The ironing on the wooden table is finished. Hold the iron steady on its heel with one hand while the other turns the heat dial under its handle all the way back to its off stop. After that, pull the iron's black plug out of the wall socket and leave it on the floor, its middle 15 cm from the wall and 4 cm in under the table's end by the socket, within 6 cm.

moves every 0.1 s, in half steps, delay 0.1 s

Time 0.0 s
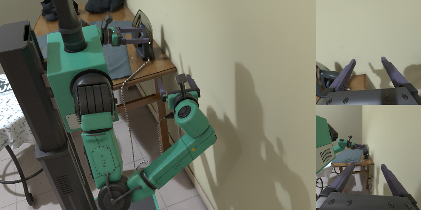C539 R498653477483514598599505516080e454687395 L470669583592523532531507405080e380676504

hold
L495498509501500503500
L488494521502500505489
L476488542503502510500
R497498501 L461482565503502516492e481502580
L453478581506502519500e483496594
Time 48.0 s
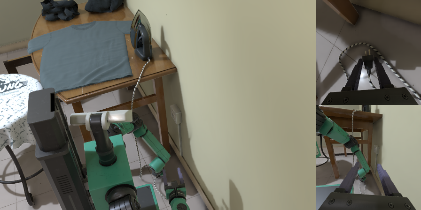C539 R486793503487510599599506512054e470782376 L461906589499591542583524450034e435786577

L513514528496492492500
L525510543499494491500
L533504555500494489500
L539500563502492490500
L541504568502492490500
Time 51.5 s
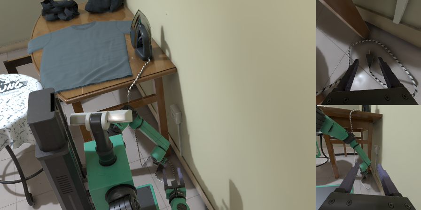C539 R486793503487510599599506512054e470782376 L466890597495585553583533455059e433778581

L550468420523508523500e580530461
L552470417523508523500
L552468417523510523500
L551470419521510525500
L550472422522508523500
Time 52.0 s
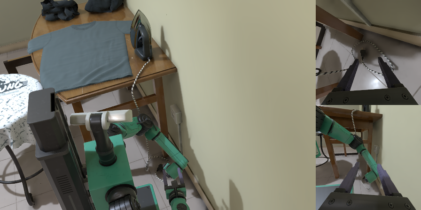C539 R486793503487511599599506512054e470782376 L481882575483570570569559458059e455787567

L542476432518506519500
L531480450512504513500
L517488472506504506500
hold
hold
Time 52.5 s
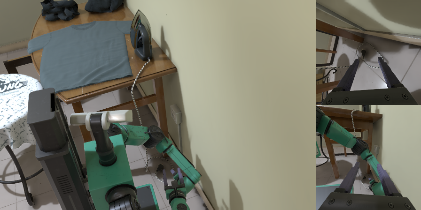C539 R486793503487510599599506512054e470782376 L488877564479560577560570462059e464791554

hold
hold
hold
hold
L502500501
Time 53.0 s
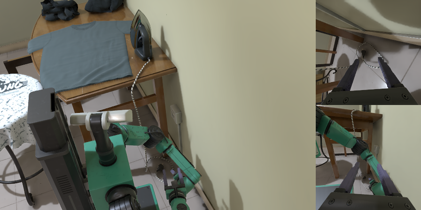C539 R486793503487510599599506512054e470782376 L488877564479560577560570462059e464791554

hold
hold
hold
hold
hold
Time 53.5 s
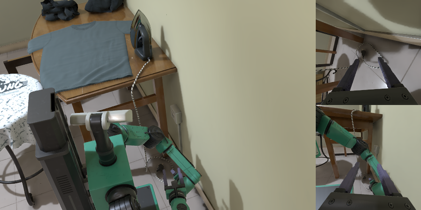C539 R486793503487510599599506512054e470782376 L488878564479560577560570462059e464791554

hold
hold
hold
hold
hold
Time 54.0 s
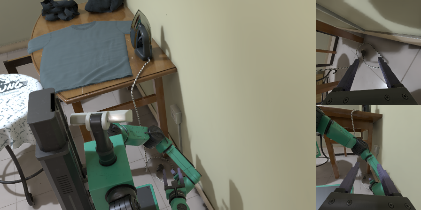C539 R486793503487510599599506512054e470782376 L488878564479560577560570462059e464791554

hold
hold
hold
hold
hold
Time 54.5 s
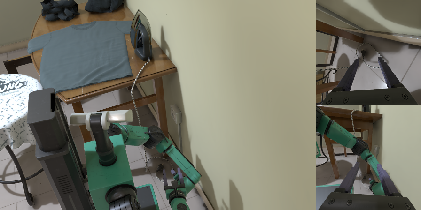C539 R486793503487510599599506512054e470782376 L488878564479560577560570462059e464791554

done
